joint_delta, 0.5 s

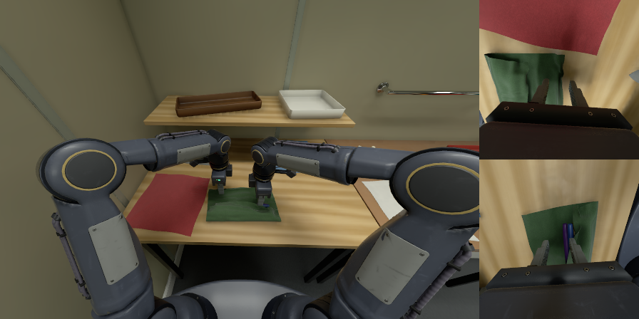R joints -18 24 13 102 -24 67 -48, 406 -76 42, 0 0 -100, -100 0 0, 40. L joints -17 33 10 90 -26 69 -52, 466 72 29, 0 0 -100, 100 0 0, 40. Torso joints 310. Base. Head 0 42. Camera 56 0 550, 74 0 -67, 0 -100 0

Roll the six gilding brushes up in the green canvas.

R515487496509500497482500 B500500500 E500500
